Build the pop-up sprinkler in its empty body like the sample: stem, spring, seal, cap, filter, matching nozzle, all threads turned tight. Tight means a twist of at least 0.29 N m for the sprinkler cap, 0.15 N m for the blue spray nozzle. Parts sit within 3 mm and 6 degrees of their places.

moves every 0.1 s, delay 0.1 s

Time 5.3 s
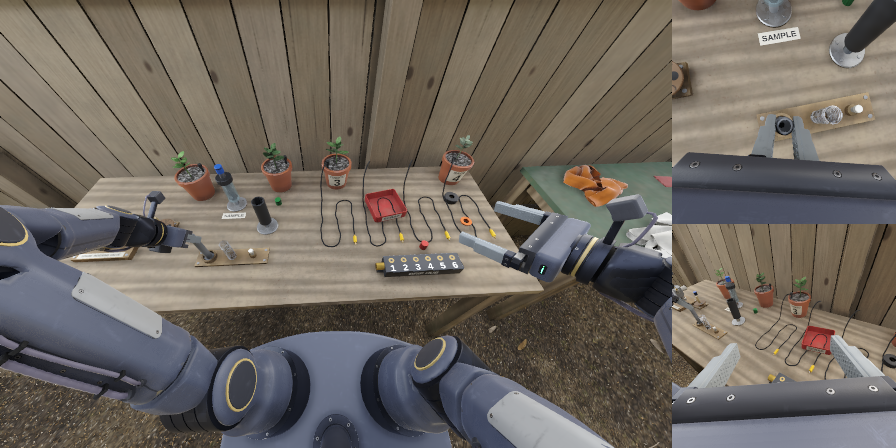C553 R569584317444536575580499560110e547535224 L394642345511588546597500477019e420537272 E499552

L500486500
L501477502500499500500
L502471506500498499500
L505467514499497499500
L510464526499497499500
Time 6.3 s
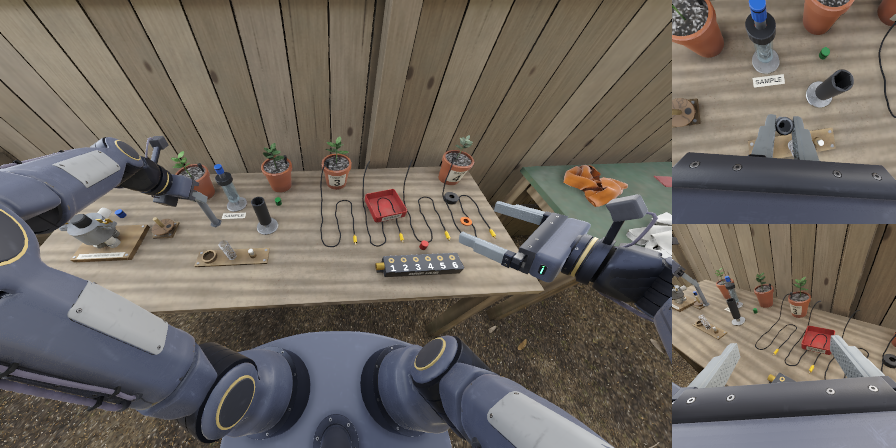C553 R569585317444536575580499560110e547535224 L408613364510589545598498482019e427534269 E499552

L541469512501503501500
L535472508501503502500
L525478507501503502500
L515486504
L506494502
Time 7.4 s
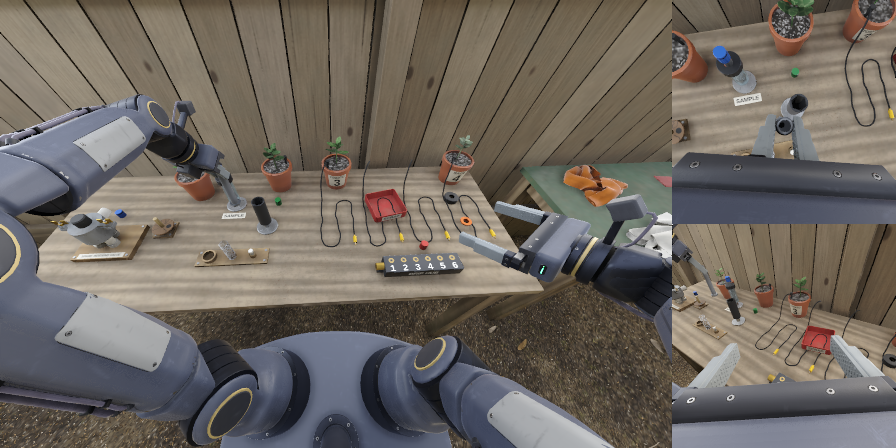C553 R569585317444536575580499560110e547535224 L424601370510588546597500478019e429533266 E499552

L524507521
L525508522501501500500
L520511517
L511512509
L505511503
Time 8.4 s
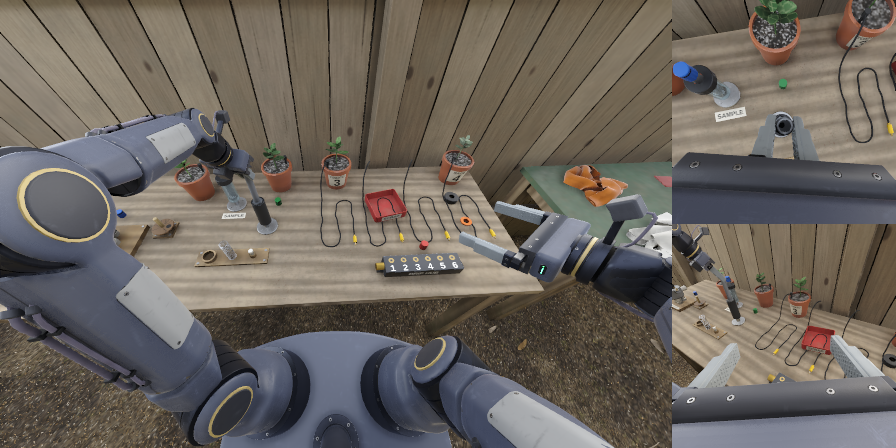C553 R569585317444536575580499560110e547535224 L436611380511588547597500477019e437535279 E499552

hold
hold
L500511499
L500523499
L500533499
L500535499
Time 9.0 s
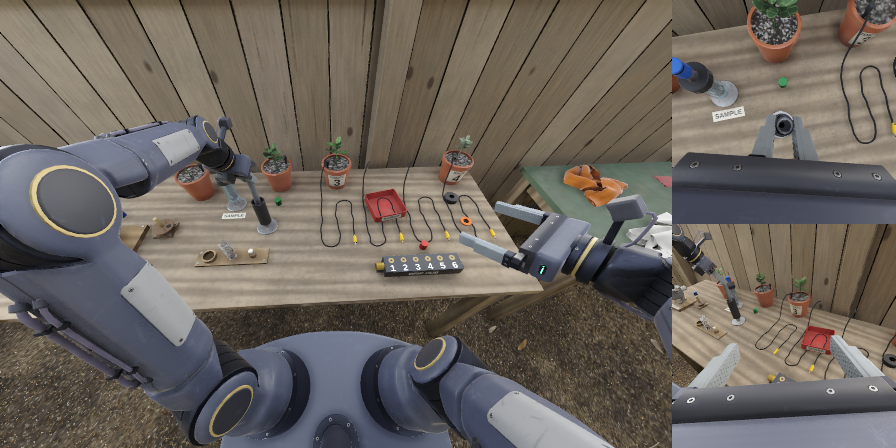C553 R569585317444536575580499560110e547535224 L436616380511588546597500477019e437535281 E499552

L500534499
L500529499
L500521499
L500513499
hold
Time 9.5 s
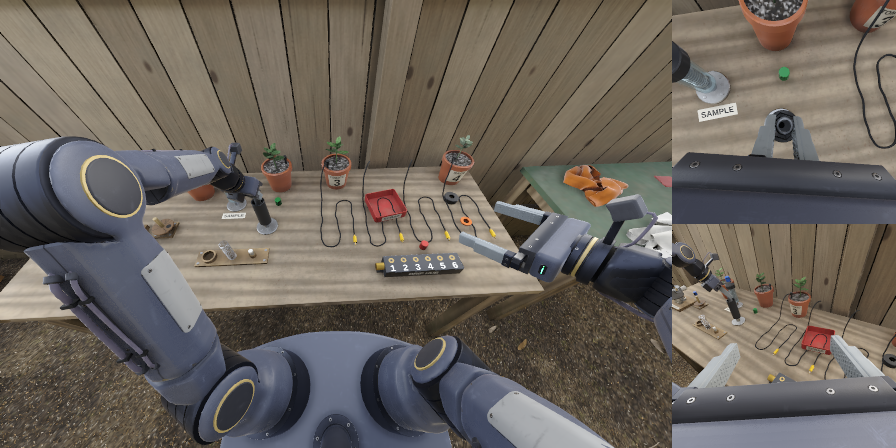C553 R569585317444536575580499560110e547535224 L436633380511588547597500477019e437538288 E499552

hold
L500499499
hold
L500499499500500500517
hold
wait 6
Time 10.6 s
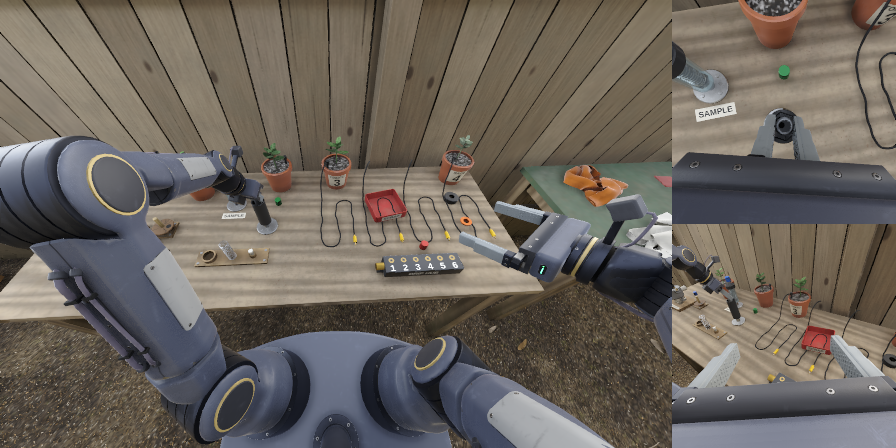C553 R569585317444536575580499560110e547535224 L436634380511588546597500477027e437538289 E499552

L500498498
L499490494
L497480488
L497474484
L497473480501501500505
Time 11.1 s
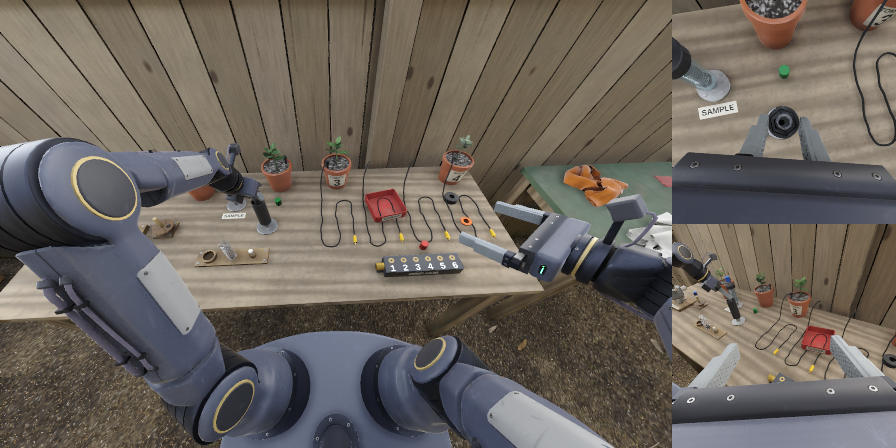C553 R569585317444536575580499560110e547535224 L435629377511588547597500477036e436536282 E499552

L497486474502502500500
L495502467503502501511
L490514461
L483518456501498500506
L475517455500496500500
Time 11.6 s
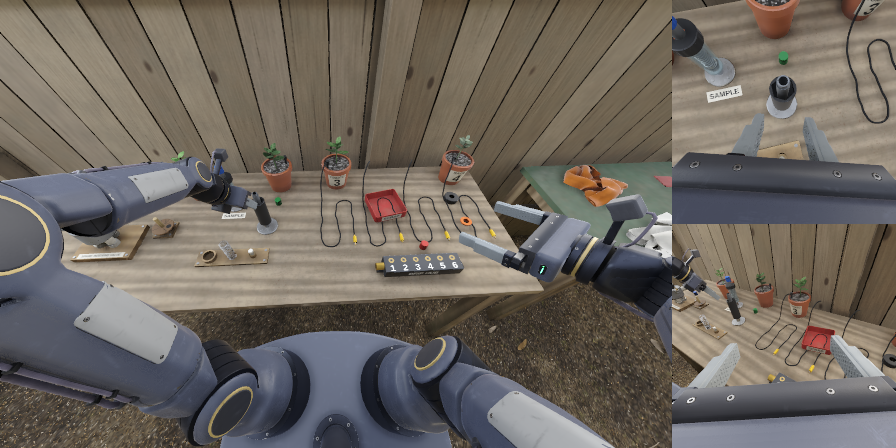C553 R569585317444536575580499560110e547535224 L431628361511586549597502475052e427533265 E499552

L470514457499495500503
L464511460498492499500
L463511465497489499500
L474512480497490500500
L485513493497491500500
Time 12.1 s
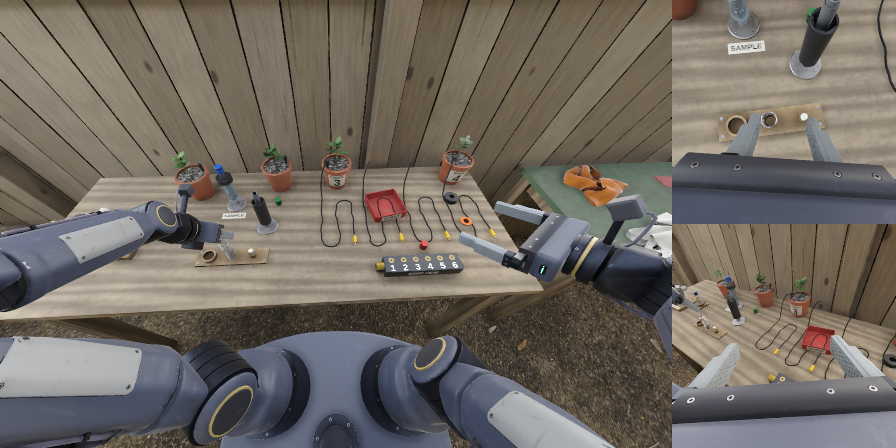C553 R569584317444536575580499560110e547535225 L414635341505587549599500489054e419536251 E499552

L494508500
L498502501499498500500
hold
hold
L501508505
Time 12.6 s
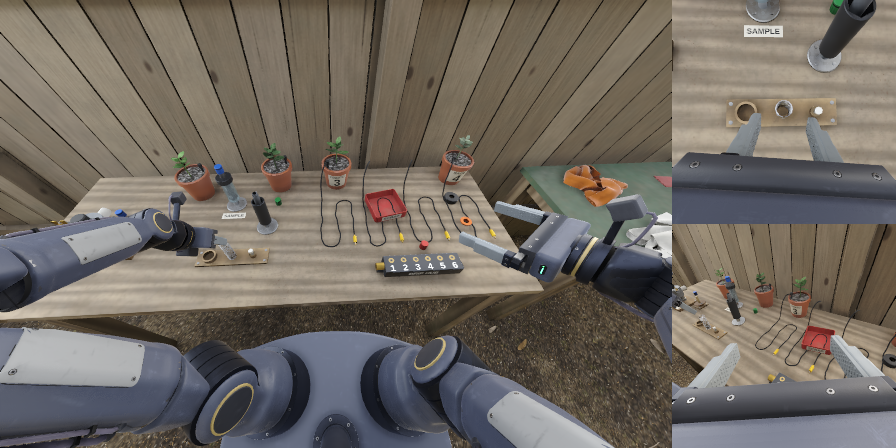C553 R569585317444536575580499560110e547535224 L412638340502588547600500495054e421535254 E499552

L501518510
L501524513
L500524513
L500520510
L500513506
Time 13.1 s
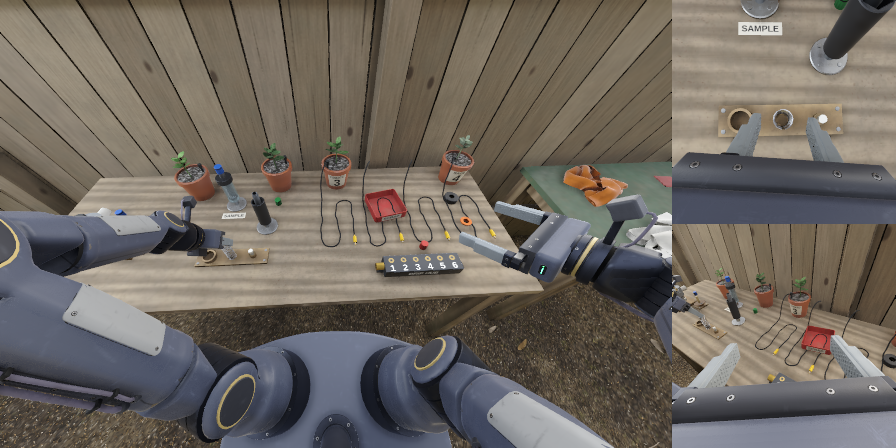C553 R569585317444536575580499560110e547535224 L412648346502588547600500495054e425536272 E499552

L501506503
hold
hold
L500499499
L500499499500500500468
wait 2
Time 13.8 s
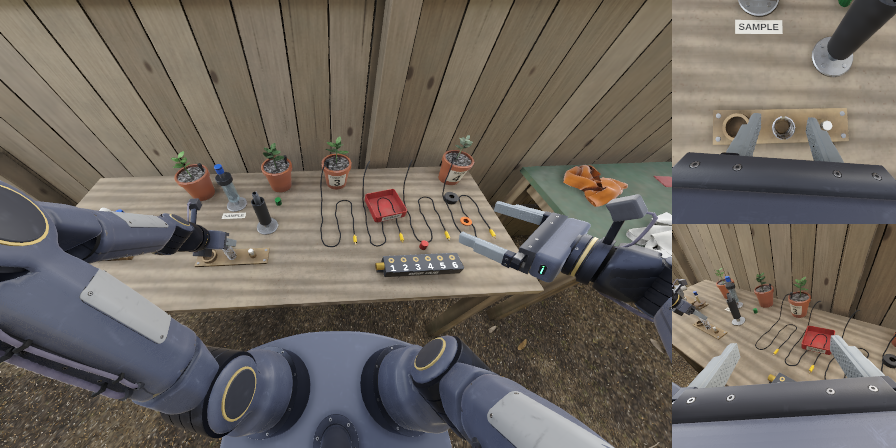C553 R569585317444536575580499560110e547535224 L412650347502588547600500495054e424536274 E499552

hold
hold
hold
hold
hold
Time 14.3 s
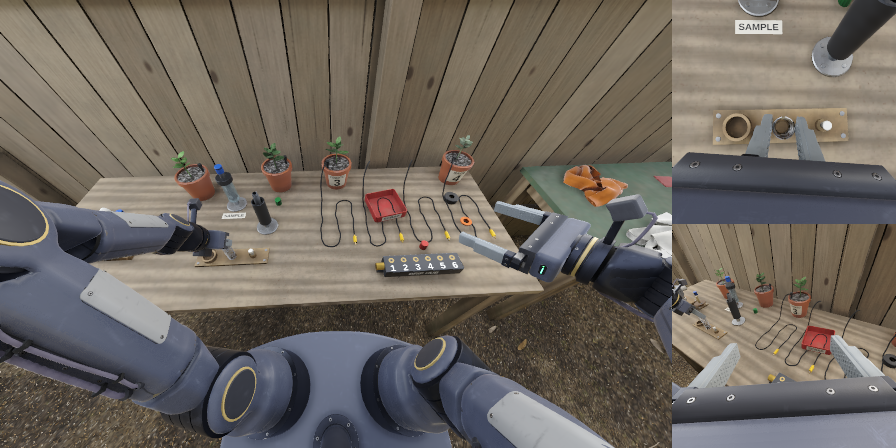C553 R569585317444536575580499560110e547535224 L412650347502588547600500495027e424536274 E499552

L500498499
L500491499501500500495
L500482500
L501476500500501500500
L502473501499501501500
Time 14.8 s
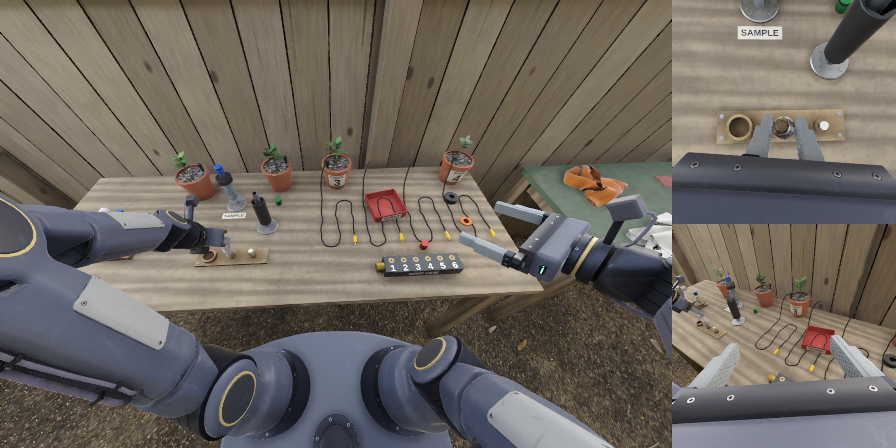C553 R569585317444536575580499560110e547535224 L412644347503588547600500494027e426535269 E499552

L504467505497502502500
L507461512495503504500
L513459520496503504500
L521460527497503502500
L525462529499503500500
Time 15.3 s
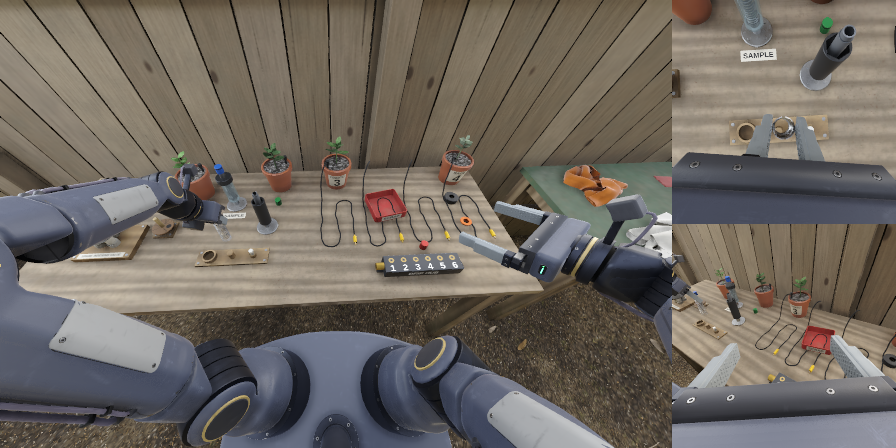C553 R569585317444536575580499560110e547535224 L418624355500591542599504490027e430533264 E499552

L527463528501503499500
L528462527503503498500
L527462525503502497500
L521470519503502497500
L515477514504502497500
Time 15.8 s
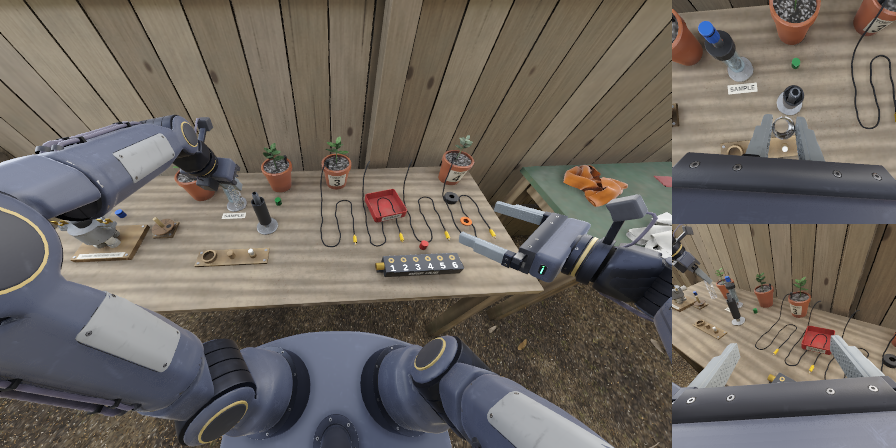C553 R569585317444536575580499560110e547535224 L430607368505590544599502486027e434532267 E499552

L507488507
hold
hold
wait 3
L499500499
hold
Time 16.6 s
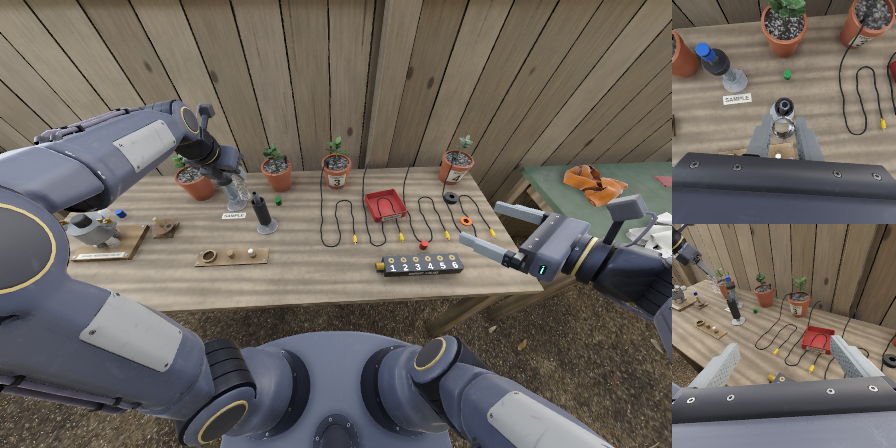C553 R569585317444536575580499560110e547535224 L433603371507588547599500484027e435532267 E499552

hold
hold
L502500509
L505502519
L506506523
L506508520
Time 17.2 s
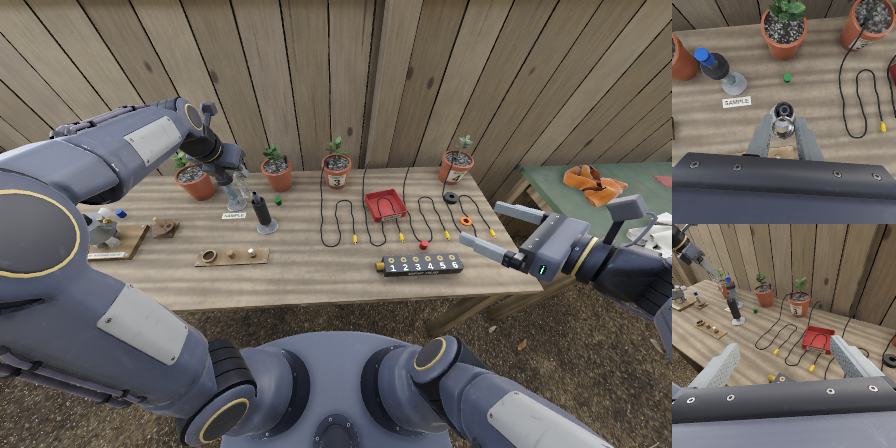C553 R569585317444536575580499560110e547535224 L434603375507588546599500485027e438533272 E499552

L503509512
L501509505
L500508500
L500509499
L500514498
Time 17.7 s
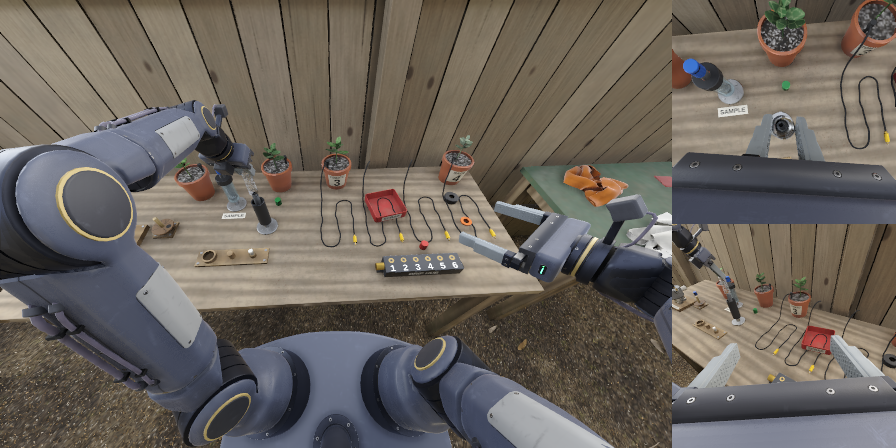C553 R569585317444536575580499560110e547535224 L436609381507588547599500485027e442534279 E499552

L500520499
L500525499
L500528499
L500528499
L500529499
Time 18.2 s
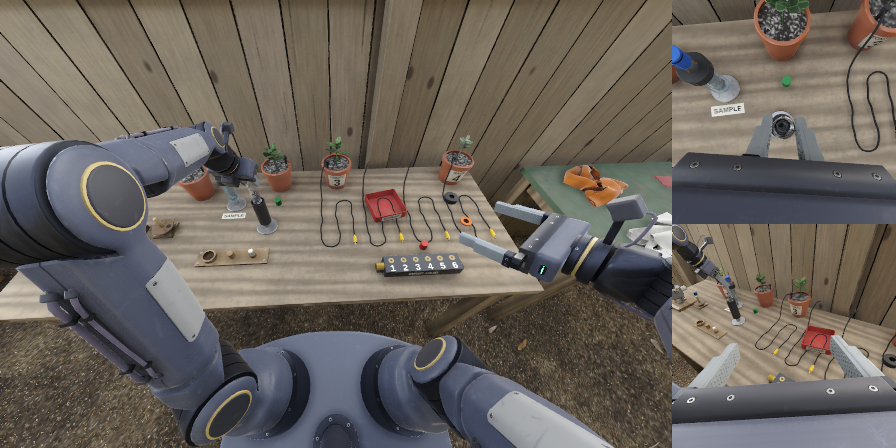C553 R569585317444536575580499560110e547535224 L436620381507588547599500485027e442535283 E499552

L499527499
L500525499
L500518499
L500511498
hold
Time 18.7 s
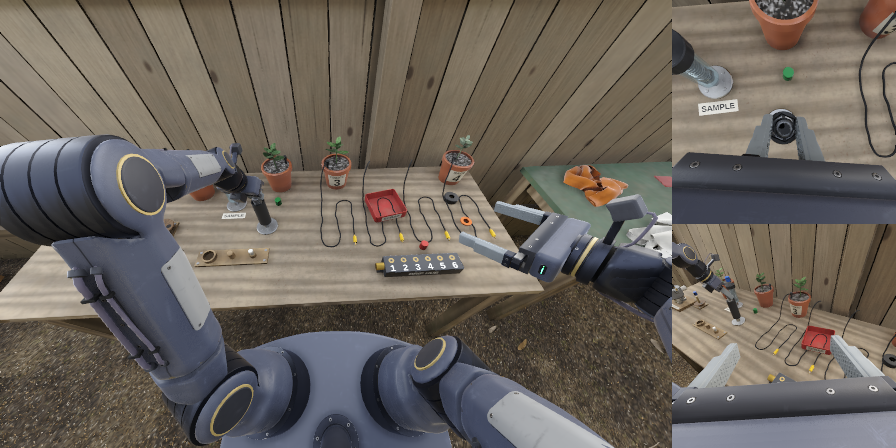C553 R569585317444536575580499560110e547535224 L436634381507588547599500485027e442538289 E499552

L500500499
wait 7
L500499499500500500517
hold
hold
hold
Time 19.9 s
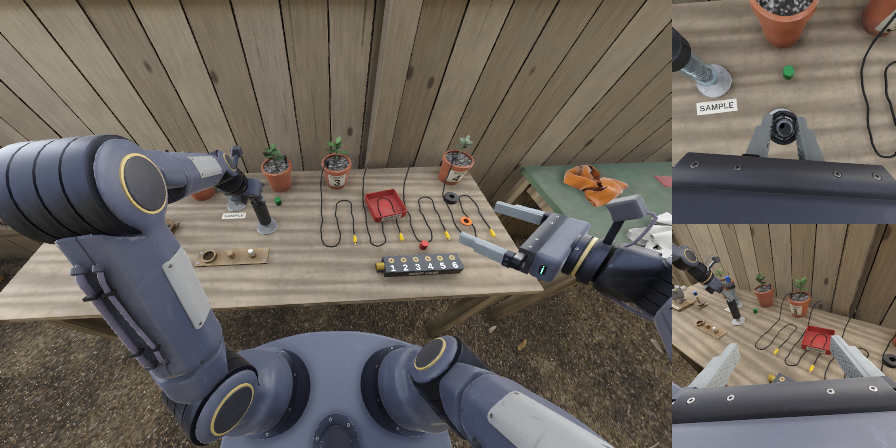C553 R569585317444536575580499560110e547535224 L436635381507588547599500485027e442538290 E499552

hold
L500499499
L500494496
L499485492
L498476487
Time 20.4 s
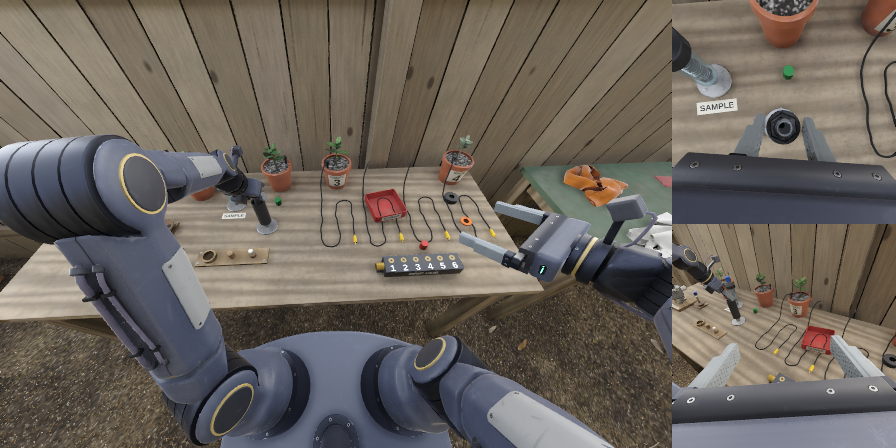C553 R569585317444536575580499560110e547535224 L436634380507588547599500484044e442538289 E499552

L499470484
L507472487501501501500
L521480495502501502500
L534493504503501502500
L542508510e531502510
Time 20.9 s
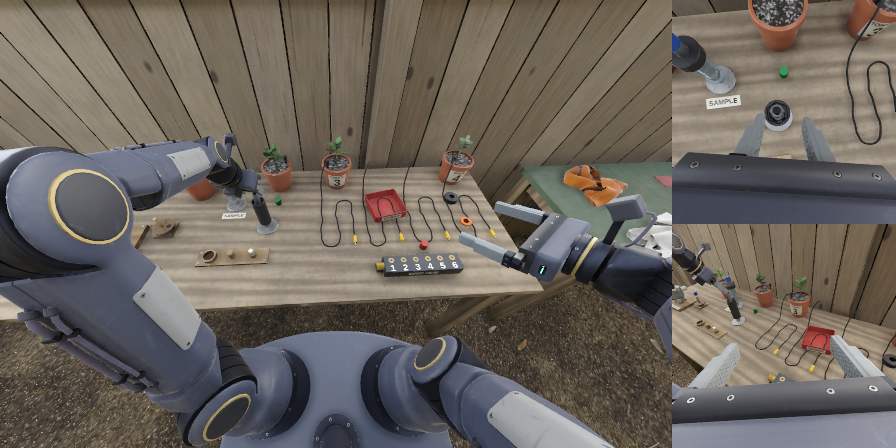C553 R569585317444536575580499560110e547535224 L441620375506587549599502484044e445533278 E499552

L543523512502501501500e540507520
L538533512e536511524
L532541509501501500500e530514527
L525545506e521515528
L521542504e514515526
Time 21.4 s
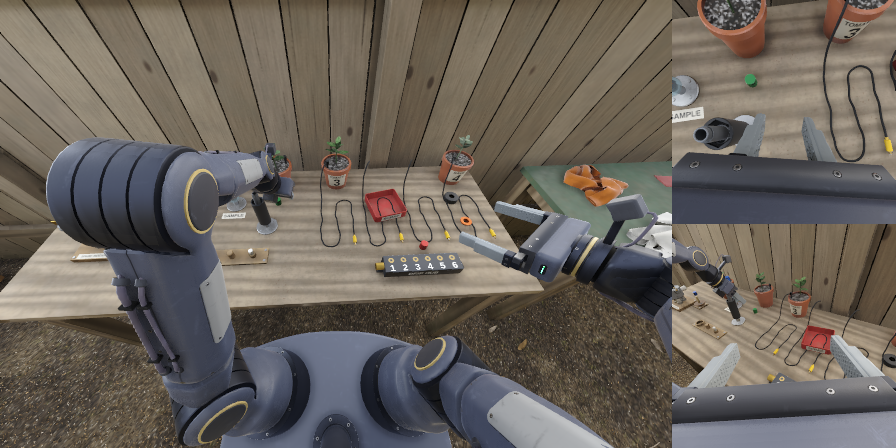C553 R569584317444536575580499560110e547535224 L459634381506586551598504482044e460538287 E499552

L515530502e507511519
L510518500e504507512
L504506500e501503505
L501501499e499501501
Le499500499
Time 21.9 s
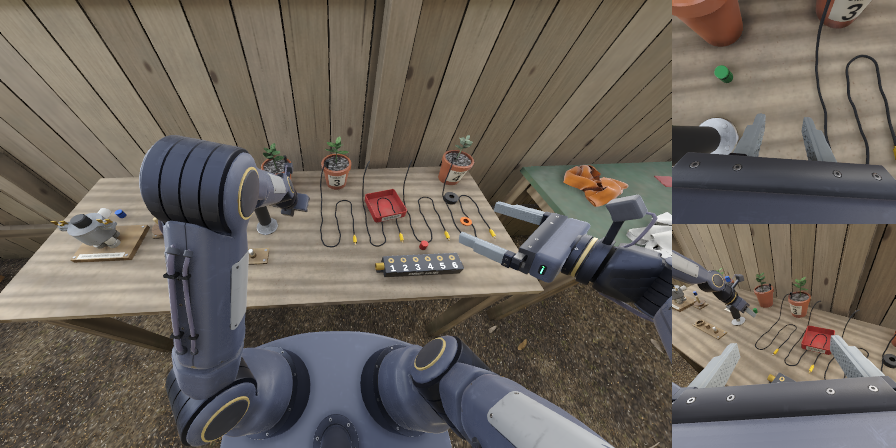C553 R569585317444536575580499560110e547535224 L467648382506586551598504482044e465543296 E499552

hold
B500498499
B502492495
B504482490
B506472485
